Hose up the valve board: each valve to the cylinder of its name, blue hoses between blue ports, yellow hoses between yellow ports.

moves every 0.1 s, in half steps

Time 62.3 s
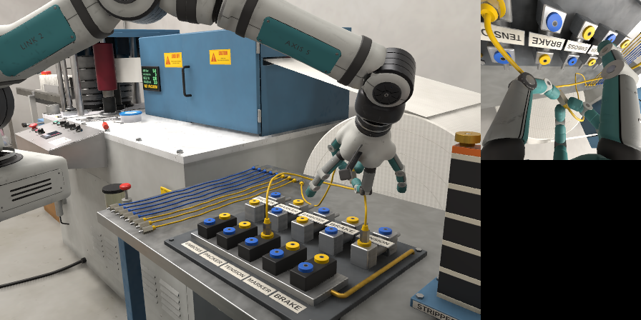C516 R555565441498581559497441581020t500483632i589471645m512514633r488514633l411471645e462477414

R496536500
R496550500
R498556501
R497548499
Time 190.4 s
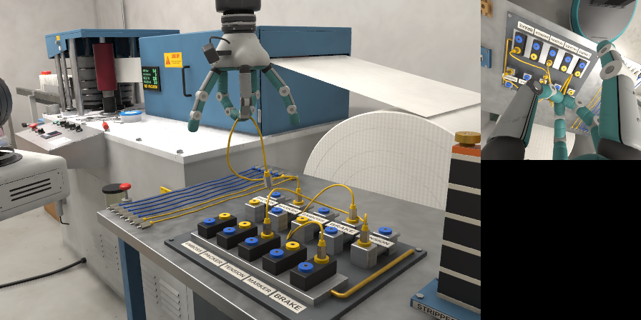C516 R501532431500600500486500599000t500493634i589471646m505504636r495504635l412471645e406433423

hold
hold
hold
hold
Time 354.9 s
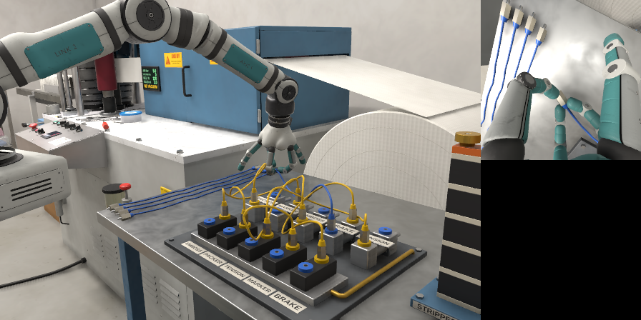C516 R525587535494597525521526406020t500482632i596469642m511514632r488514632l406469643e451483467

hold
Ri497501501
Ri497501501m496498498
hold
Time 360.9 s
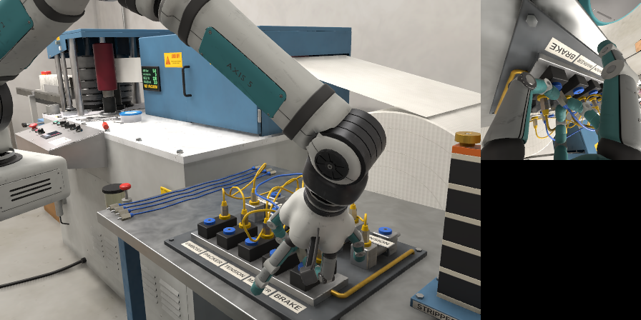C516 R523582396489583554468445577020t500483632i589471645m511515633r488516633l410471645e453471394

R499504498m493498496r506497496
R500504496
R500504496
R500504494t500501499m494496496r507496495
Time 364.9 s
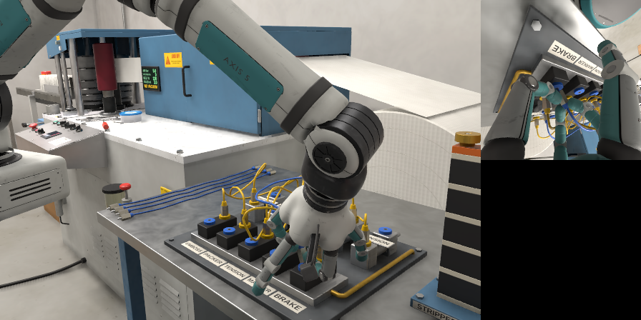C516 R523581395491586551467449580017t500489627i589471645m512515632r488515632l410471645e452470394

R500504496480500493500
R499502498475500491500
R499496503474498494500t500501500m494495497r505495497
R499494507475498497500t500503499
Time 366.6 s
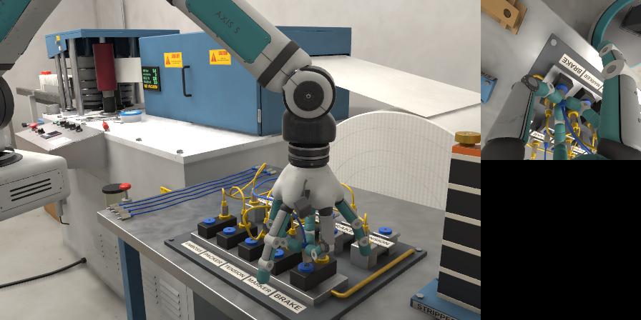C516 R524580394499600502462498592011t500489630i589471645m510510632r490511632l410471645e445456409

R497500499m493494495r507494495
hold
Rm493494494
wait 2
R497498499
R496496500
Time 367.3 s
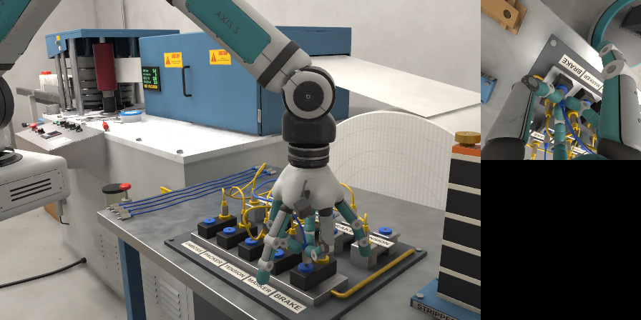C516 R524580393499600502462498592010t500489630i589471645m510510632r490510632l410471645e445456409

hold
hold
R500496500508500503500
R500496500516500508500
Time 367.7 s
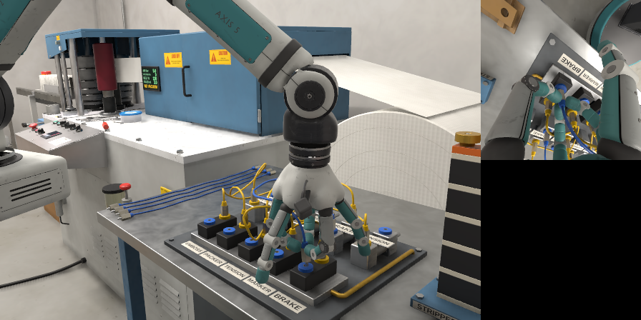C516 R524579393497600506462493592010t500489630i589471645m510510632r490510632l410471645e445456408

R498500501518500512500
R498500501518500512500
R498498501511500506500
hold
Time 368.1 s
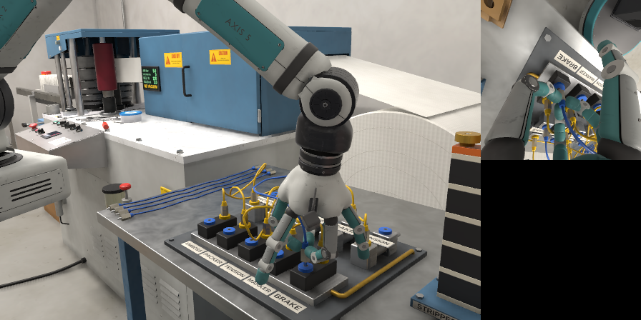C516 R524579394491598516463481591010t500489630i589471645m510510632r490510632l410471645e448460405

hold
hold
hold
hold
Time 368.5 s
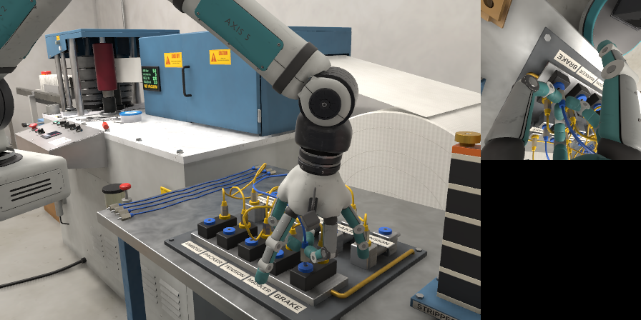C516 R524579394491598516463482591010t500489630i589471645m510510632r490510632l410471645e448460405

R498504501503500501500
R498510501
R498510501503500501500
R498510501
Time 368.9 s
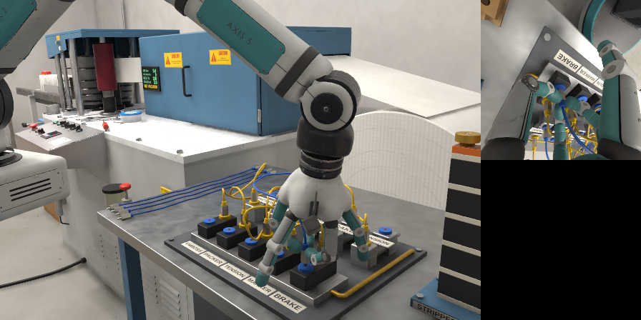C516 R524580394490598518463479591011t500489629i589471645m510510632r490511632l410471645e449461404

R496510500
R496510500
R496510502
R496508502
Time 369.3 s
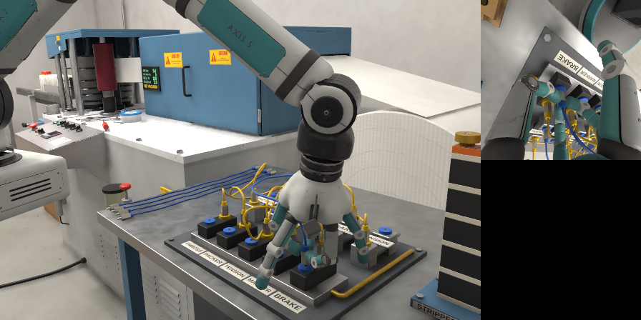C516 R524581394490598518463479591011t500489630i589471645m510510632r490511632l410471645e449462404

hold
hold
hold
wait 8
R496504502498500501500
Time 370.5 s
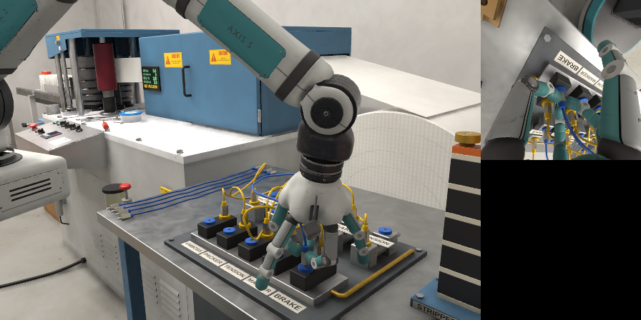C516 R524582394490598518463479591011t500489630i589471645m510510632r490511632l410471645e449462404

R496502502496500502500
R496504502496500502500
R496506500
R496508500
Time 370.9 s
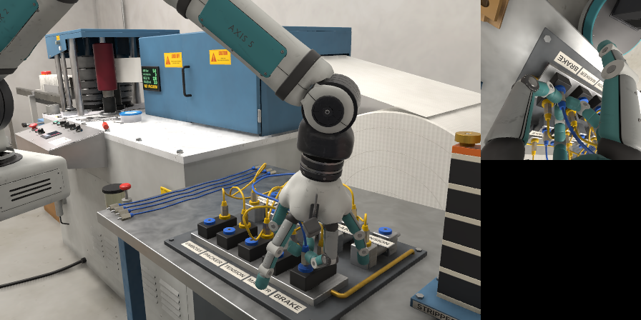C516 R524582394490598516463481591011t500489630i589471645m510510632r490511632l410471645e449462405

R496510500
R496510502
hold
R496506502
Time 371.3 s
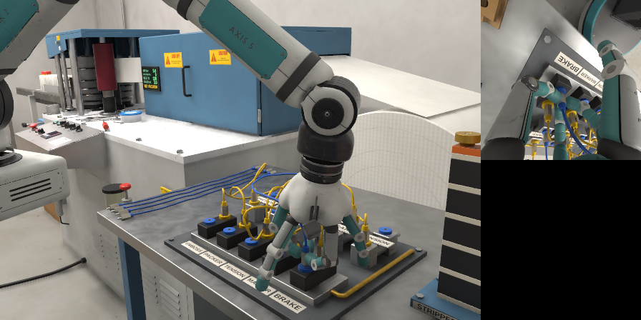C516 R524582394490598516463481591011t500489630i589471645m510510632r490511632l410471645e450462404

hold
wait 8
Rt500511492i502499499m490490490r510489490l498500499
Rt500517485m486485484r514484483
R496506502t500518484i501499500m486485483l499500500
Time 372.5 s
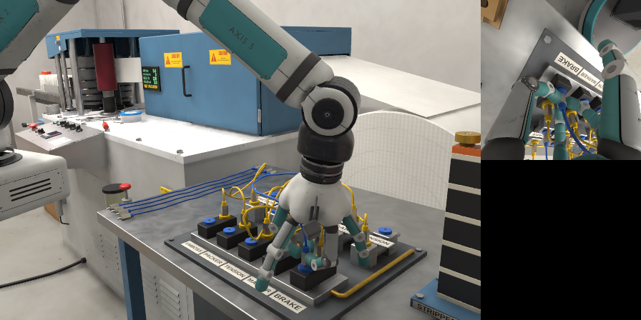C516 R524582394490598516463481591011t500489630i590471645m510510632r490511632l409471644e450462404

R496508502m486484483r514484482l501500500
R494510502i499500501l502500501
R494512502t500517485
R494514502
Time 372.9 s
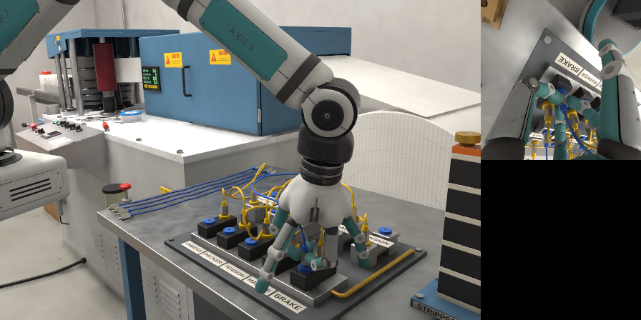C516 R524583394490598516463481591010t500491628i590470645m512509632r490512633l410471645e450462404

R494514502
R494514500t500514489i500500499m484485482r515482481
R494514500
hold
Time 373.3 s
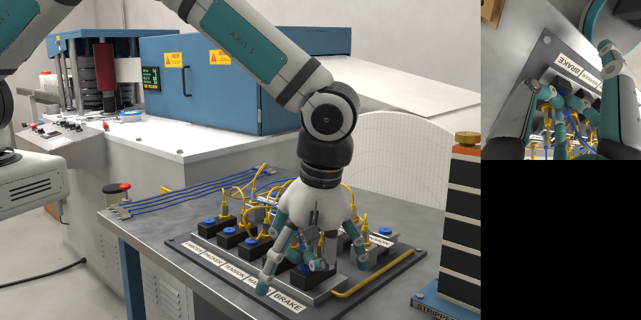C516 R524584394490598516463481591007t500496623i590471645m513506631r489513634l411471645e450463404

Rt500509495i499500500r516480480
Rt500507498m485492488
hold
hold
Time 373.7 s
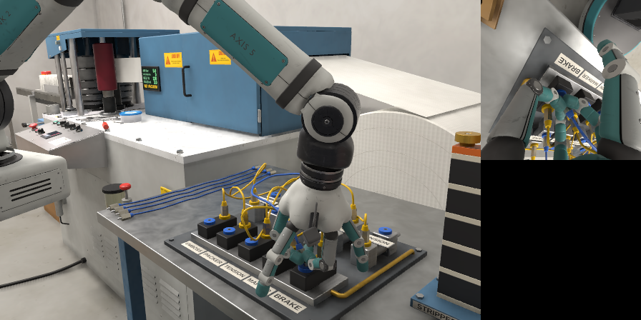C516 R524585394490598517463481591003t500499621i589471645m511502629r489514634l411471645e451463404

hold
hold
hold
hold
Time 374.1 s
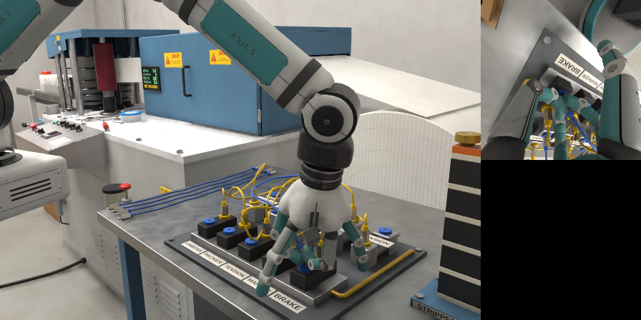C516 R524585394490598517463481591003t500499621i589471645m510502629r489514634l411471645e451463404

Rt500503501i499501501m487495491r513483484l501501501
R497506499t500501503m489497494r511485487l502501501
R498504496t500498505m491499497r510488490
R498504496t500497505m491500497r509489491l501500500
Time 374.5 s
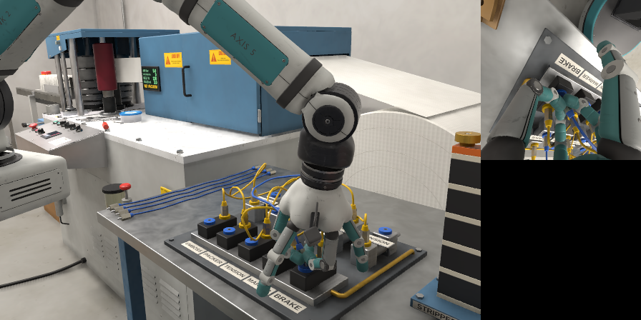C516 R524584393489598517463481591004t500498622i588471645m511502630r489513634l412472646e451463404

R500506496t500497505m491501497r509490492l499500500
R500506494t500497505i501500500m492501498r508490493
R500504494t500497505m492502498r508491493
Rm492502498
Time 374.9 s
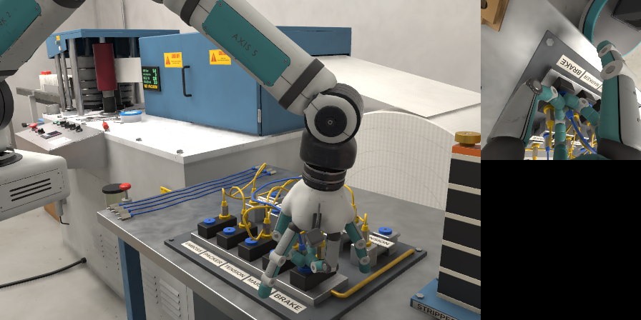C516 R525585393489598516463481591005t500496626i589471645m511502630r489513634l411471646e451464404

Rm492502498r508492494l500500499
hold
hold
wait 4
Rm492502499
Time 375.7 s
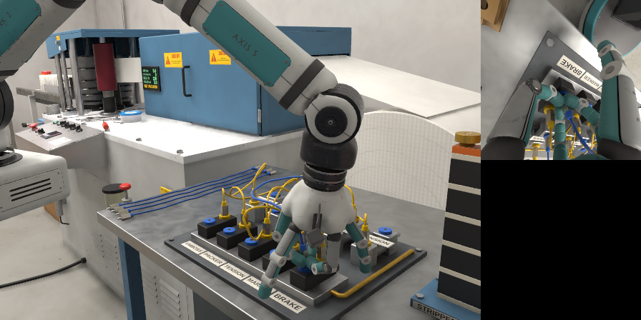C516 R525585393489598516463481591006t500495628i589471645m511502631r489512634l411471645e451464404

hold
hold
Rt500499501
hold
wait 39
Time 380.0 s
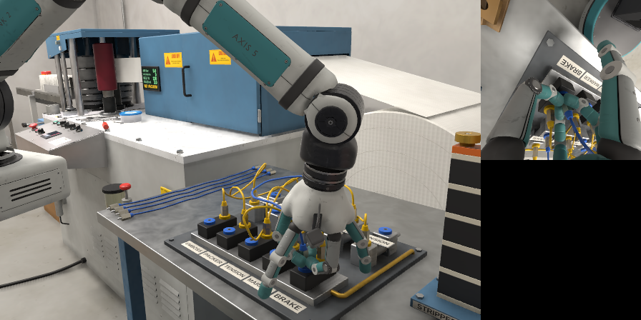C516 R525585393489598516463481591006t500494628i589471645m511502631r489512634l411471645e451464404

R499502498500486500500r508493495
R501502497500474500500t500499501
R500502500498478501500m493503499r507493495
hold
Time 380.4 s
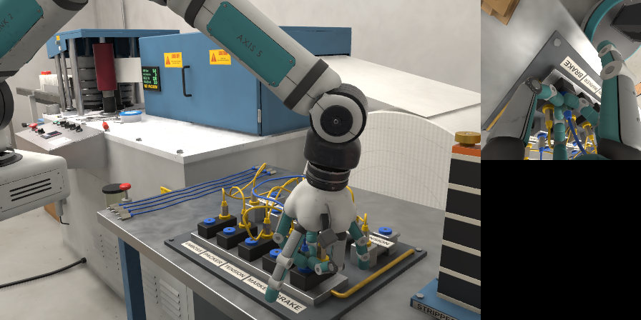C516 R525585392487598515452481585006t500494628i589471645m511503631r488511635l411471645e452465404

R497502499500496500500t500499501r508494495
R497502499
Rt500499501
R498498501
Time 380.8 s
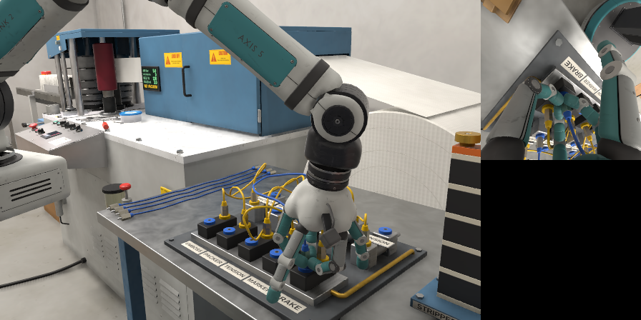C516 R525585392487598515450481585007t500493629i589471645m511503631r488511635l411471645e452465404

hold
hold
hold
hold
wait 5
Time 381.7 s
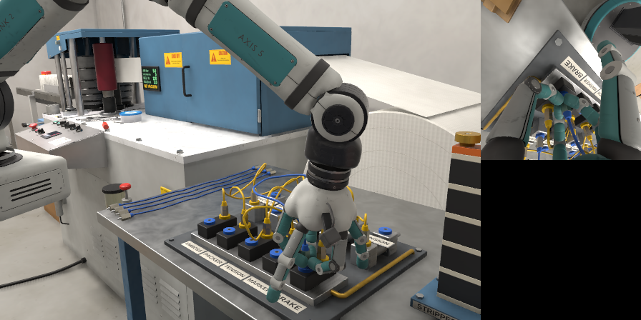C516 R525585393487598515450481585007t500493629i589471645m511503631r488511635l411471645e452465404

hold
hold
hold
Rr508495495
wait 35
R498500501500488500500
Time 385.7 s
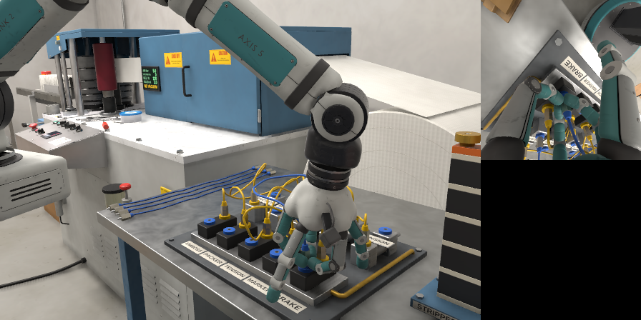C516 R525585393487598515449481584007t500493629i589471645m511503631r488511635l411471645e452465404

R500500500500478500500
R500500500500474500500
R499500503500474500500m494501499r508495495
R498500501500484500500t500498501i506498496m495502499r507496495l494498497
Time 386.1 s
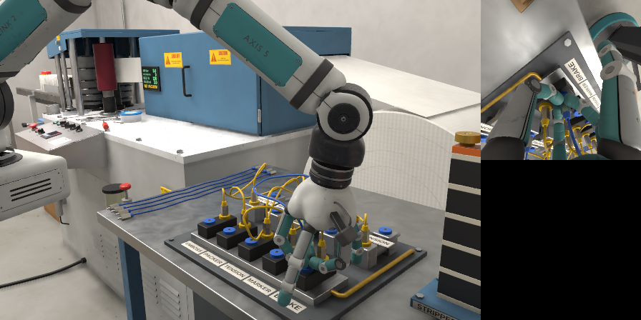C516 R525585393484598512435480573007t500493629i589471645m511504631r487510635l411471645e453466405

R500500500t500495502i516494490m497504500r505499497l485495492
R501500497t500494503i516494490m498506501r503500498l481493488
Ri513496491r504500498l484494489
R499500498t500495501i511497491m498508501r504501497l489496491
